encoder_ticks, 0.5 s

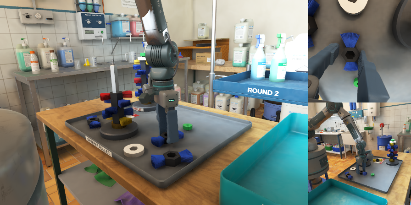R joints 7 56 99 0 25 38, 584 -66 23, 1 0 -100, 71 70 1, 54. Torso joints 275. Camera 15 -298 303, 87 41 -28, 41 -91 -4
2126,2684,3174,2053,2327,2479,54,275

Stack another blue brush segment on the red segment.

2127,2686,3172,2054,2328,2478,16,275
